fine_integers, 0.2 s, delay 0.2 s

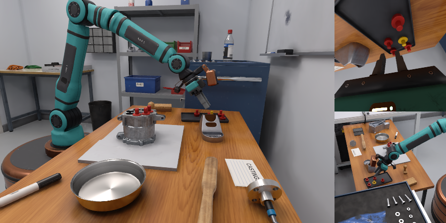R 869 -132 71, 59 -9 -80, 16 99 0, 27. Camera 834 -1044 287, -15 95 -27, 99 16 1
86894,-13162,7104,1989,24940,-653,2729

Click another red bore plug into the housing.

87769,-13349,4373,1991,24943,-652,2729
